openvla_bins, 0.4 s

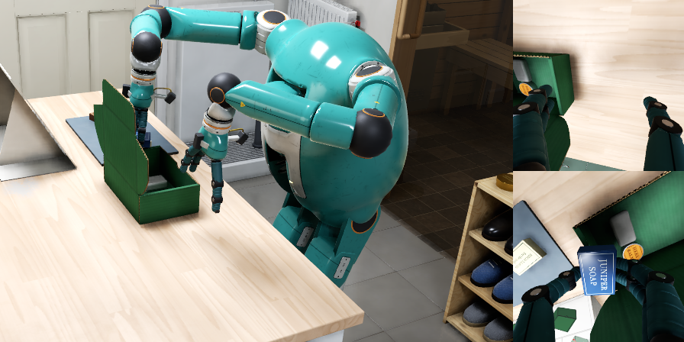R -300 -86 1887, -17 89 43, 9 45 -89, 43, tips 0 -31 145, 12 29 146, -12 29 147. L -118 31 1639, -24 82 51, 46 56 -69, 126, tips 0 75 145, 12 -74 147, -12 -74 146. Base. Camera 900, 7 -89 -44

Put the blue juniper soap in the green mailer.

141 144 102 131 77 103 57 128 128 128 128 128 128 128 128 128 128 128 128 128 128 128 255 128 128 128 128 128 128 128 128 128 128 128 128
